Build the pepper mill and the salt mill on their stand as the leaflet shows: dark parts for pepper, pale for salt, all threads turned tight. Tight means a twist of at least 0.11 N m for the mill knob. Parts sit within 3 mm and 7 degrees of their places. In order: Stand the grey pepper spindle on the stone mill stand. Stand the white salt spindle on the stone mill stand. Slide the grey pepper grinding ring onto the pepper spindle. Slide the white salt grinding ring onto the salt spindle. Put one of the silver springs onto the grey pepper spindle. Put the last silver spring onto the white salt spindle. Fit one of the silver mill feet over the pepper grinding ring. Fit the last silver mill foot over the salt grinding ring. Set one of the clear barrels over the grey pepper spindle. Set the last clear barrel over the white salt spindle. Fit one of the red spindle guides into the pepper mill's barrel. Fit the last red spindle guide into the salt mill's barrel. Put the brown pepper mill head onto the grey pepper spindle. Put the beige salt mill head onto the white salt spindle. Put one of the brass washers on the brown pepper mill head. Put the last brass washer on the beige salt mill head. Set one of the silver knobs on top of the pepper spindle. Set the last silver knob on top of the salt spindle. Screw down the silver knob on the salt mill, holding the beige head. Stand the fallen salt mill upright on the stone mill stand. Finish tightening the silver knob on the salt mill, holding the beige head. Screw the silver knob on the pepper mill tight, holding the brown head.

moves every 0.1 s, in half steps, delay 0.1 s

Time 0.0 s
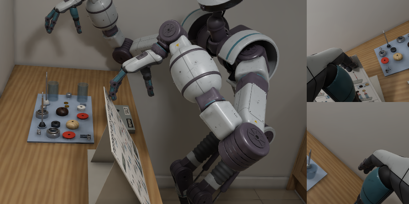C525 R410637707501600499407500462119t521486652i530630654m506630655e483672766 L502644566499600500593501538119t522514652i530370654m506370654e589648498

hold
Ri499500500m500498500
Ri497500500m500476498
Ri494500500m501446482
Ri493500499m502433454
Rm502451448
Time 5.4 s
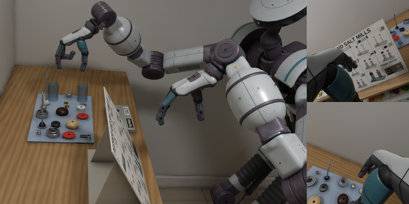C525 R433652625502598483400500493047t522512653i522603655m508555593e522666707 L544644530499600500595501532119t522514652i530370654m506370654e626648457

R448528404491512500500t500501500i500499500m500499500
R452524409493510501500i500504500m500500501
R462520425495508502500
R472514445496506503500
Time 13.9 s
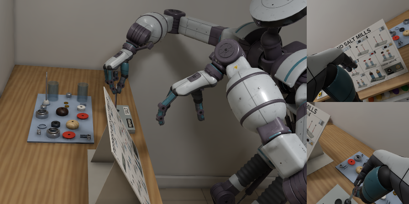C525 R485668621512597479414499449000t522549652i525569655m509556579e542619754 L544644530499600500595501532119t522514652i530370654m506370654e626648457

R504500502
R498500499500500500500
hold
Rt504515495
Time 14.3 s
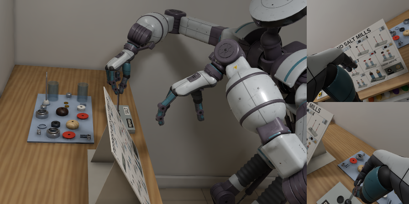C525 R486669622513597480415500447000t522549652i525569655m509556579e543619756 L543644530499600500595501532119t522514652i530370654m506370654e626648457

hold
R502500496
R504500491
R506500487
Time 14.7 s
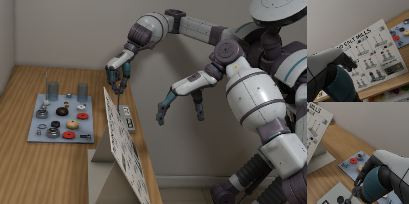C525 R486669621513597479415500447000t522548652i525569655m509556579e543620756 L544644530499600500595501532119t522514652i530370654m506370654e626648457

R504500488
R504500488
R504500488
R506500487
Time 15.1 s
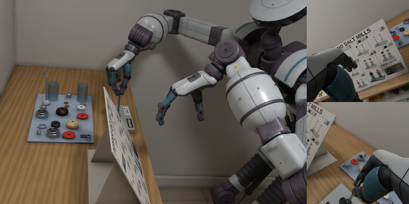C525 R487669619513597479415500447000t522548652i525569655m509556579e541620754 L544644530499600500595501532119t522514652i530370654m506370654e626648457

R505500489
R504500488
R504500488
R504500488e494494495
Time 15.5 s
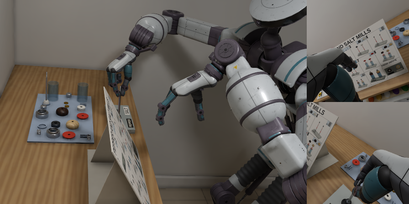C525 R488669617513597479415500447000t522548652i525569655m509556579e540620753 L544644530499600500595501532119t522514652i530370654m506370654e626648457

R505500489
R505500489
hold
R499504497
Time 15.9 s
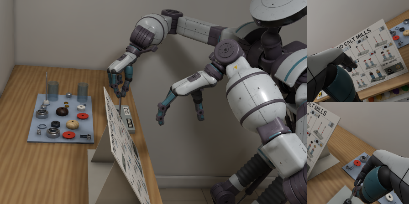C525 R489669614513597480415500447000t522548652i525569655m509556579e539619751 L544644530499600500595501532119t522514652i530370654m506370654e626648457

R497508501
R499512502
R502512501
R502510501
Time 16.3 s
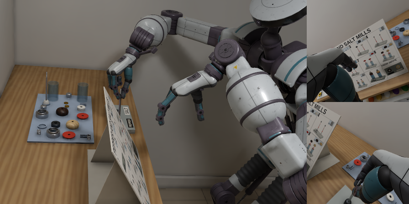C525 R489671614513597479415500447000t522548652i525569655m509556579e538620751 L543644530499600500595501532119t522514652i530370654m506370654e627648457

R500508500
R500508500
R500510500
R500512500
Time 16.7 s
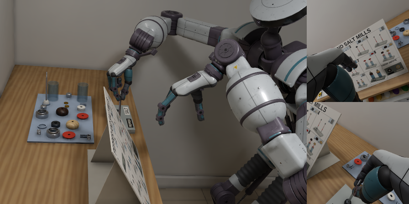C525 R489673614513597479415500447000t522548652i525569655m509556579e538621751 L544644530499600500595501532119t522514652i530370654m506370654e627648457

R500510500
R500498500
hold
hold
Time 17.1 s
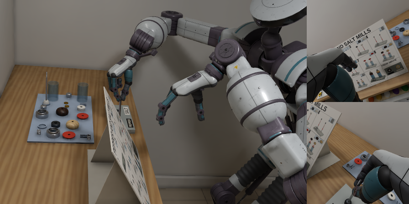C525 R489673615513597479415500447000t522548653i525568655m509556579e539621751 L544644530499600500595501532119t522514652i530370654m506370654e627648457

Rt505516495
hold
hold
Rt502508497i501492497
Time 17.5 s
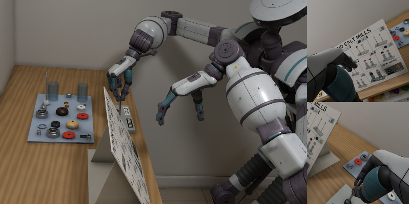C525 R489673614513597479415500447000t523548653i525569655m509556579e538621751 L544644530499600500595501532119t522514652i530370654m506370654e626648457

Rt499500500i500499500
Rt499499500i500501500
hold
Rt500500499i500501499
Rt500499500
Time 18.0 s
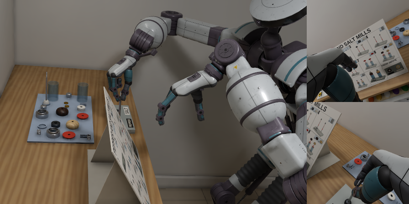C525 R489673614513597479415500447000t523546653i525571655m509556579e538621751 L544644530499600500595501532119t522514652i530370654m506370654e627648457

Rt500495500i499505500m500500501
Rt499491500i498508500m500501504
Rt499493500m500499508
Ri499503500m500499505
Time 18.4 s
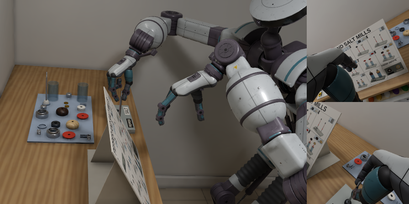C525 R489673614513597479415500447006t522540653i524576654m509556581e538621751 L544644530499600500595501532119t522514652i530370654m506370654e627648457

Rm500499508
hold
R500490500m500500506
R500468500
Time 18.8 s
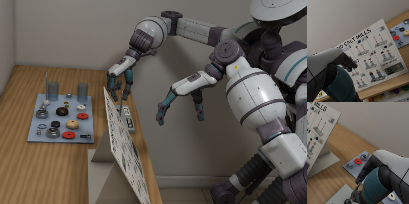C525 R489673614513597479415500447008t522538653i523578654m509555590e538621751 L544644530499600500595501532119t522514652i530370654m506370654e627648457

R494442504
R479422510
R456424520500502500500
R428442536500506500500e502476501
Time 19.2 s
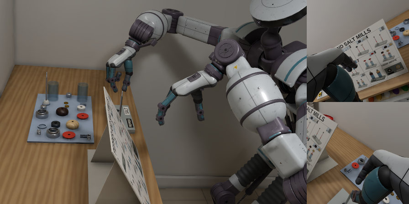C525 R486661616513597479415500447008t522538653i523578654m509555592e538618751 L544644530499600500595501532119t522514652i530370654m506370654e626648457

R410470546501512498500
R401488551500518500500
R401502549500522500500
R401506549500524500500
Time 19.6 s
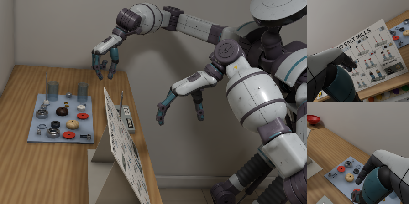C525 R468655625511597478411500455008t522538653i523578654m509555592e539615751 L544644530499600500595501532119t522514652i530370654m506370654e627647457

R401508549500526500500
R401510551501528503500e491500491
R401510551501530503500e488496487
R401510549501530503500e486498484
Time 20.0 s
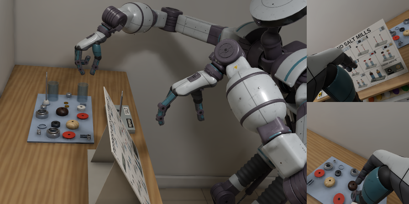C525 R448657635508597477404501472008t522538653i523578654m509555592e537616750 L544644530499600500595501532119t522514652i530370654m506370654e627647457

R400510548501528503500e483500480
R401512549501526503500
R401512549501526503500
R402510547501524503500
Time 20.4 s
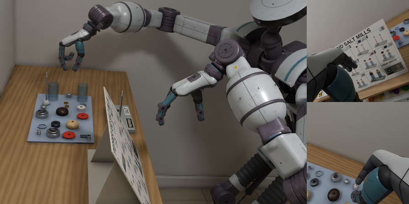C525 R431658643504597476401501488008t522538653i523578654m509555592e533616745 L544644530499600500595501532119t522514652i530370654m506370654e627647457

R414510542501518503500
R433508531501512503500
R459506520501508503500e489498486
R482502509e493494492
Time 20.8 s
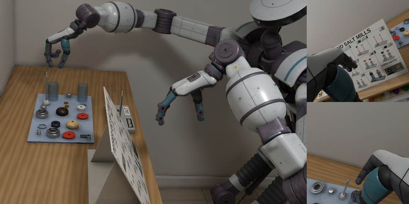C525 R412660652500597475400501502008t521538653i523578654m509555592e529617740 L543644530499600500595501532119t522514652i530370654m506370654e627647457

hold
hold
hold
hold
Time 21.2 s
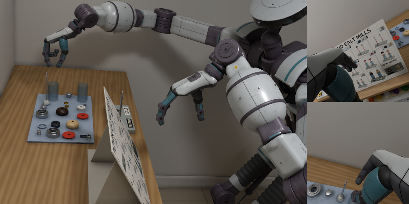C525 R411660653499597476400500503008t522538653i523578654m509555592e528617739 L544644530499600500595501532119t522514652i530370654m506370654e626648457

hold
R486508479
R475518461
R471534452
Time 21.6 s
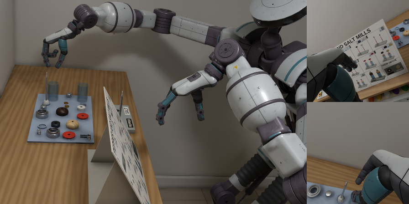C525 R410661651499597476400500503008t521538653i523578654m509555592e528617738 L544644530499600500595501532119t522514652i530370654m506370654e626648457

R474544462
R484544478
R494540495
R500534500e500508500
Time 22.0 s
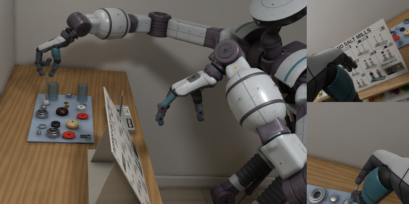C525 R405670644500597476400500503008t521538653i523578654m509555592e523620730 L543644530499600500595501532119t522514652i530370654m506370654e626648457

R502532501
R503522499
hold
hold
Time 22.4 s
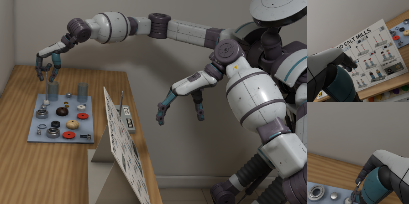C525 R406675644499597476400500503008t521538653i523578654m509555592e523622731 L544644530499600500595501532119t522514652i530370654m506370654e626648457

hold
Rt500501500
Rt500504500i500497500
hold
Rt500504500i501497500
Rt500504500i501496500
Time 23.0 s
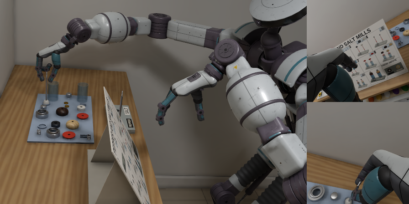C525 R406675644499597476400500503004t522541653i524576655m509555592e523622731 L544644530499600500595501532119t522514652i530370654m506370654e626648457

hold
Rt500503500i500497500
Rt500504500i500497500
Ri500497500
